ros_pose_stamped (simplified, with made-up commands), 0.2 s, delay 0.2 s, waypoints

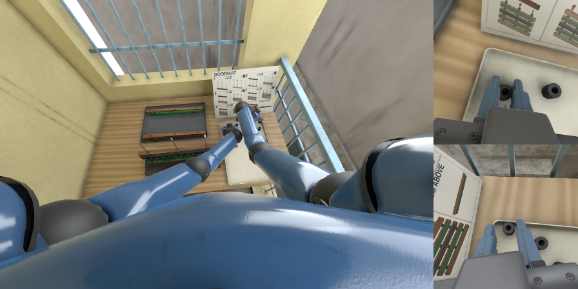R 646 -346 70, 19 -68 -71, -96 -28 0, 32. L 614 -127 26, 70 7 -71, 10 -100 0, 20. Base. Camera 92 -6 849, 44 -4 -90, -10 -100 0
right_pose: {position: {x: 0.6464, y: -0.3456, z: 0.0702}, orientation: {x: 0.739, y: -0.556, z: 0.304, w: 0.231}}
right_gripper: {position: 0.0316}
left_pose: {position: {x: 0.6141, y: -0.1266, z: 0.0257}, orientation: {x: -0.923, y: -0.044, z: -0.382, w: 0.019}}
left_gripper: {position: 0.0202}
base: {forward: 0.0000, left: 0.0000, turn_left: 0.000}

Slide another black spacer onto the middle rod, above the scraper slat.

right_pose: {position: {x: 0.6481, y: -0.3524, z: 0.0574}, orientation: {x: 0.739, y: -0.555, z: 0.304, w: 0.230}}
left_pose: {position: {x: 0.6141, y: -0.1264, z: 0.0255}, orientation: {x: -0.923, y: -0.040, z: -0.382, w: 0.017}}
left_gripper: {position: 0.0005}
